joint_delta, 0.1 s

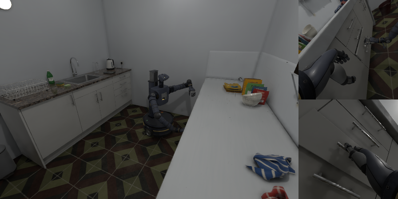R joints 60 30 -110 64 -75 -59 159, 705 -143 406, 86 30 -41, 39 14 91, 0, tips 65 96 80, 23 82 105, 5 84 111, -14 81 107, -24 37 55. L joints 100 71 -65 124 95 -73 23, 452 216 752, 14 -10 -98, -81 56 -18, 60, tips 15 -9 124, 21 -84 125, 4 -85 125, -12 -85 122, -28 -87 110. Torso joints 252. Base. Camera 1354 -1516 1525, -66 63 -41, 70 72 -1

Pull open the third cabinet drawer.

R489539500561494476474500t500500500i500498500m500501501r500498500l500500500 L500500500500500500500499t500500500i500500500m500500500r500500500l500500500 B500500500
